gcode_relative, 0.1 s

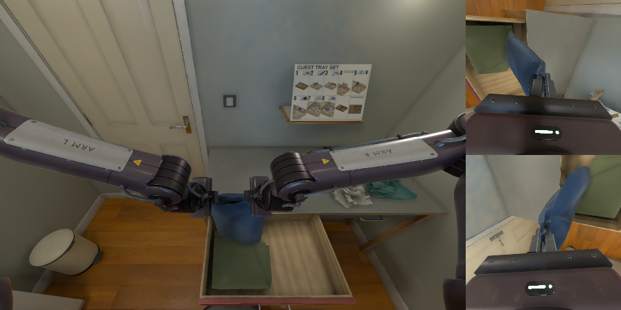R 442 -62 1161, 52 18 -83, -85 -1 -53, 6. L 441 75 1160, 53 -17 -83, 85 1 53, 4. Base. Head 0 43. Camera 140 1 1644, 73 0 -69, 0 -100 0

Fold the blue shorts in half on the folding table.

T1 G91 G1 X-4.0 Y0.6 Z-5.4 A0.0 B0.4 C-0.1 S7.0
T2 G91 G1 X-4.2 Y-0.5 Z-5.5 A0.0 B0.5 C0.0 S5.5
